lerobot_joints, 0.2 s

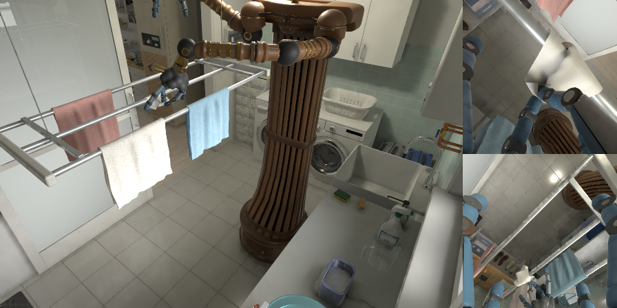R joints 82 120 -59 92 124 -115 -63, 517 -480 1922, 0 0 -100, 0 100 0, 195, tips 0 -110 179, 109 0 179, 0 109 179, -109 0 179. L joints 5 98 -92 60 -76 66 -34, 854 -199 1602, 17 -42 -89, -1 -91 43, 0, tips 0 11 180, 116 0 177, 1 -7 181, -116 0 177. Torso joints 792. Camera 1679 827 2177, -65 -51 -56, -61 79 0
{"right_j1.pos": 81.8, "right_j2.pos": 119.7, "right_j3.pos": -58.8, "right_j4.pos": 92.4, "right_j5.pos": 124.5, "right_j6.pos": -115.3, "right_j7.pos": -63.0, "right_grip.pos": 100, "right_thumb_x.pos": 0.0, "right_thumb_y.pos": -109.6, "right_thumb_z.pos": 178.9, "right_index_x.pos": 109.4, "right_index_y.pos": 0.0, "right_index_z.pos": 179.0, "right_middle_x.pos": 0.0, "right_middle_y.pos": 109.4, "right_middle_z.pos": 179.0, "right_ring_x.pos": -109.4, "right_ring_y.pos": 0.0, "right_ring_z.pos": 179.0, "left_j1.pos": 4.8, "left_j2.pos": 98.4, "left_j3.pos": -92.0, "left_j4.pos": 59.6, "left_j5.pos": -75.6, "left_j6.pos": 65.9, "left_j7.pos": -34.5, "left_grip.pos": 0, "left_thumb_x.pos": 0.0, "left_thumb_y.pos": 11.4, "left_thumb_z.pos": 180.4, "left_index_x.pos": 115.9, "left_index_y.pos": 0.0, "left_index_z.pos": 176.9, "left_middle_x.pos": 1.3, "left_middle_y.pos": -6.8, "left_middle_z.pos": 180.5, "left_ring_x.pos": -115.7, "left_ring_y.pos": 0.0, "left_ring_z.pos": 177.0, "t1.pos": 792.2}

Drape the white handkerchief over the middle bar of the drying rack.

{"right_j1.pos": 81.8, "right_j2.pos": 119.7, "right_j3.pos": -58.8, "right_j4.pos": 92.5, "right_j5.pos": 124.5, "right_j6.pos": -115.3, "right_j7.pos": -62.9, "right_grip.pos": 100, "right_thumb_x.pos": 0.0, "right_thumb_y.pos": -109.6, "right_thumb_z.pos": 178.9, "right_index_x.pos": 109.4, "right_index_y.pos": 0.0, "right_index_z.pos": 179.0, "right_middle_x.pos": 0.0, "right_middle_y.pos": 109.4, "right_middle_z.pos": 179.0, "right_ring_x.pos": -109.4, "right_ring_y.pos": 0.0, "right_ring_z.pos": 179.0, "left_j1.pos": 4.8, "left_j2.pos": 98.4, "left_j3.pos": -92.1, "left_j4.pos": 59.6, "left_j5.pos": -75.6, "left_j6.pos": 65.9, "left_j7.pos": -34.5, "left_grip.pos": 0, "left_thumb_x.pos": 0.0, "left_thumb_y.pos": 12.4, "left_thumb_z.pos": 176.4, "left_index_x.pos": 135.8, "left_index_y.pos": 0.0, "left_index_z.pos": 166.0, "left_middle_x.pos": 0.3, "left_middle_y.pos": -8.8, "left_middle_z.pos": 175.5, "left_ring_x.pos": -138.7, "left_ring_y.pos": 0.0, "left_ring_z.pos": 163.0, "t1.pos": 792.2}
